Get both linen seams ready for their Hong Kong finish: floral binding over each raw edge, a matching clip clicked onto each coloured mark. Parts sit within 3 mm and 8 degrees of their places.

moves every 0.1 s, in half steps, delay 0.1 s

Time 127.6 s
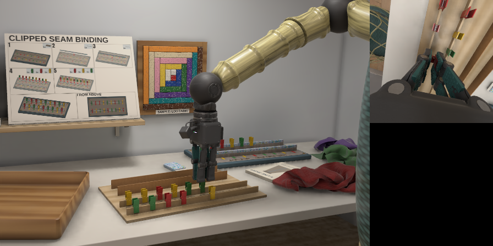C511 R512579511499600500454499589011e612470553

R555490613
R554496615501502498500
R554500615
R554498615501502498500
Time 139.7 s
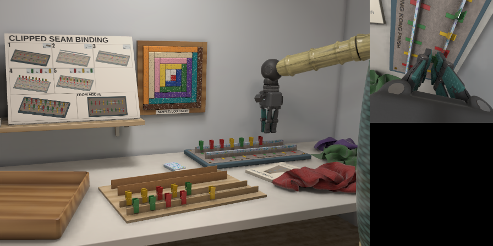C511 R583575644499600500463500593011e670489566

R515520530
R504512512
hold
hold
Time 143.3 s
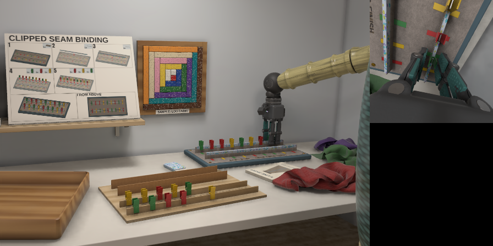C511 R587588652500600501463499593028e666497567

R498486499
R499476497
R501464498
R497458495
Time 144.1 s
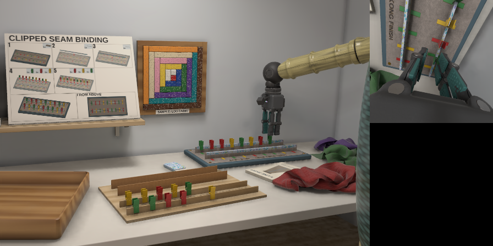C511 R584576645500600502463499593028e670490566

R445496387500498500500
R442498383
R443500382497498501500
R443500382497496501500
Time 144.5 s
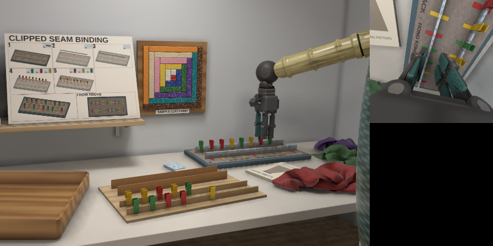C511 R572575621500600502462498593028e673484565

R442502383
R442502383498498499500
R441502381498498499500
R441502381498496499500
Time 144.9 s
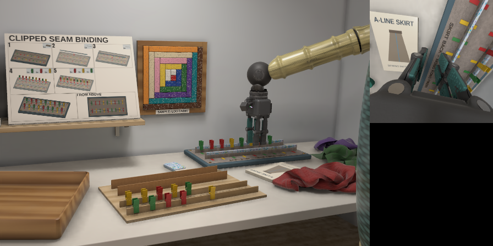C511 R560576596500600502460498592028e670479564

R443500382
R442502383497498501500
R442502383497498501500
R442502383497496501500
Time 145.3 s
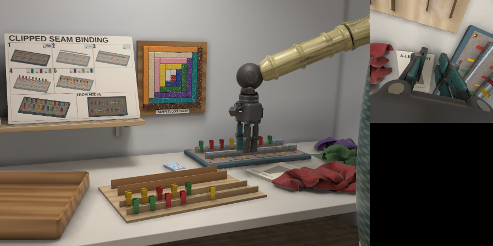C511 R548577571500600502458498591028e661474563

R442500383
R442500383498498499500e429494493
R442502383500498500500
R442502383
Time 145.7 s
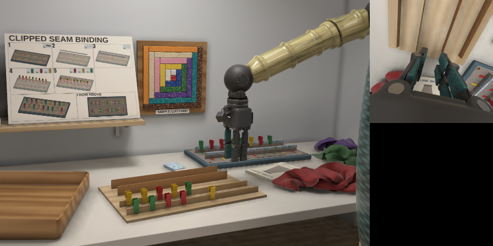C511 R536577545500600501457499590028e647471562

R442500383497498501500
R446502385498498499500
R452510399
R458518416499498502500
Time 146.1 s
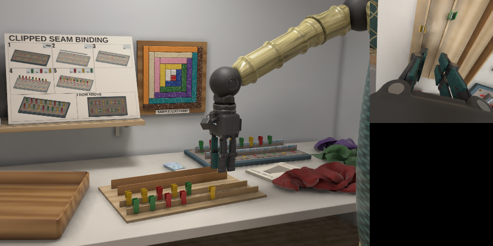C511 R524578521500600501455499590028e628469558

R474526445
R488526473
R496516492
R499506497
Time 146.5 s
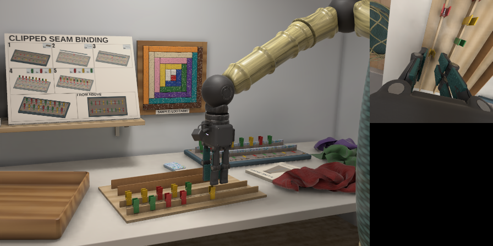C511 R519583510499600501455499589028e617470555

hold
hold
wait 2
R502500501
hold
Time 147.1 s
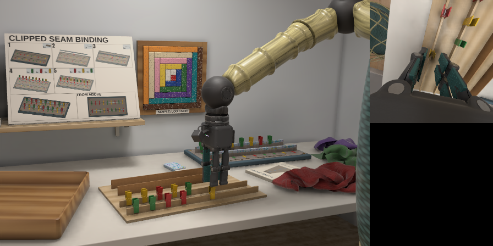C511 R519583510499600501455499589028e616471555

hold
hold
R500506500
R500516500499500497500
R500528500
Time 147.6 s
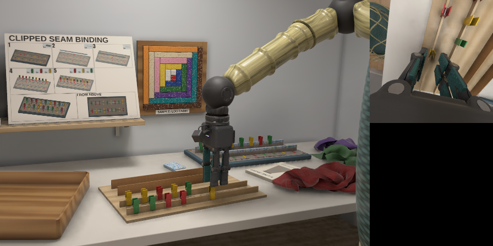C511 R519584510499600501455499589028e616472555

R501534498
R501534498
R500528500
R500520500
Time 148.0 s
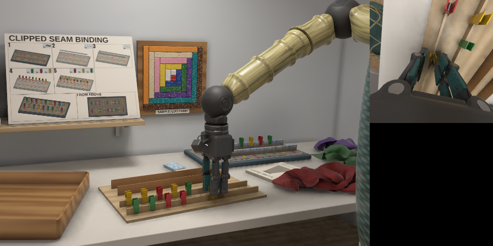C511 R519590510500600500455500589028e614475555

R500512500500500500472
hold
hold
hold
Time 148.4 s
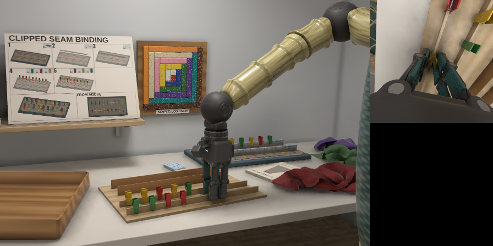C511 R519593511500600500455500589012e613477556

hold
R500490500
R500476500
R500460500
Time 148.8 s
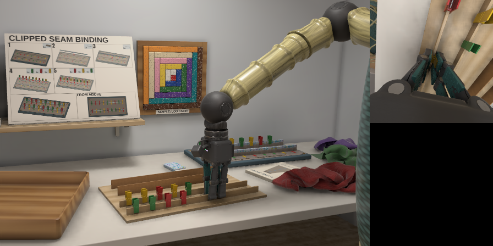C511 R519593511500600500455500589011e614477556

R503448503
R513442523
R528442549500500500500
R545456585
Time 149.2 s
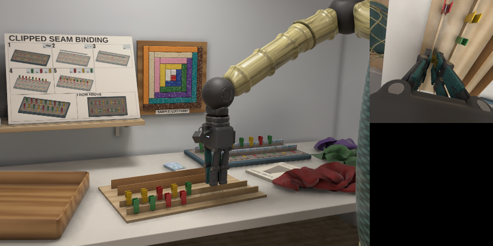C511 R520582512500600500455500589011e618471555

R559476606500502500500
R562490616
R562496618500502500500e590518520
R562500616
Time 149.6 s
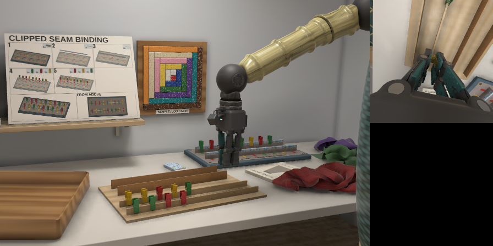C511 R532576534499600500456500590011e638469560

R564500618503502499500
R564498618503504499500
R562498618
R562500616
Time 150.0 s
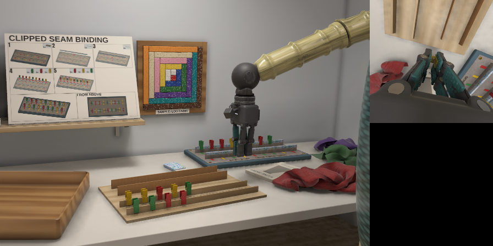C511 R545575559499600500457500590011e657472563

R562500616502502501500
R562498616502504501500
R562498616
R562498616501502498500
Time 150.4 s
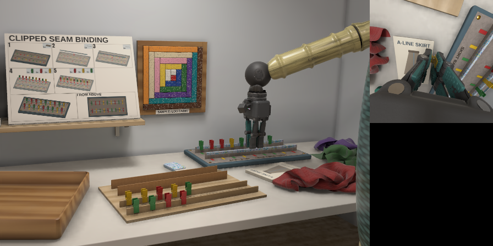C511 R559575585499600500459499591011e670476563

R562498618503504499500
R562498618
R562498616
R562498616502502501500
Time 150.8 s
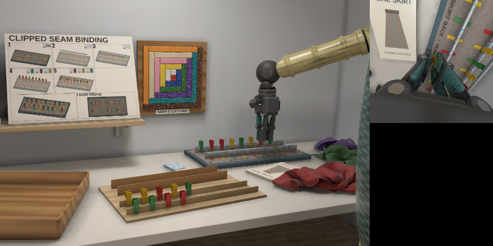C511 R573575610499600500461499592011e677480563

R562498618
R562500618503502499500
R560500615503502499500
R553504605503502499500
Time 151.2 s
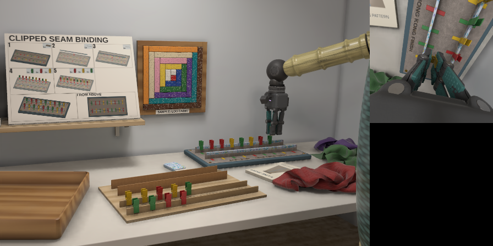C511 R587574636499600500462499592011e679485564

R544506589
R529514558
R514518532
R502514511
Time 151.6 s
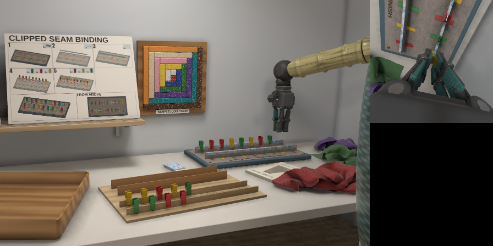C511 R597576655499600500463500593011e674491566

hold
hold
hold
hold
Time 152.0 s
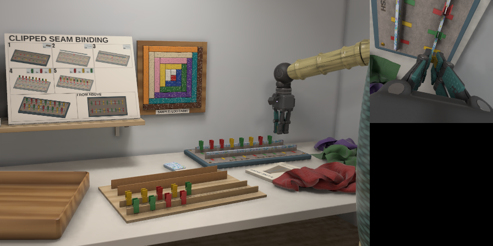C511 R598578656500600501463499593011e673493566

hold
R498498499
R496498499
hold
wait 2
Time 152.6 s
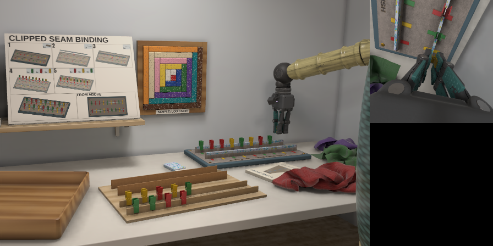C511 R597578657500600501463499593011e673493566

R501508498
R501518498
R501524498
R501524498
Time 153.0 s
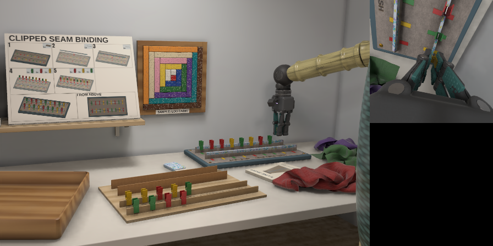C511 R597581656500600501463499593011e673493566

R501522498
R500518500
R498514499
R498516499
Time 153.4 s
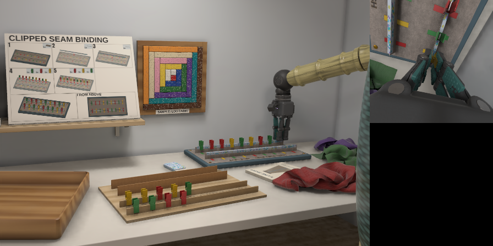C511 R598586656500600501463499593011e672496567

R499516497
R501518498
R499518497
R499522497
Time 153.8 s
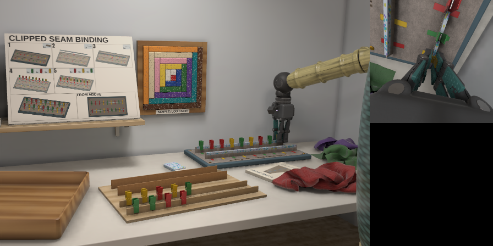C511 R598588656499600502463498593011e672497567

hold
R496522499
hold
hold
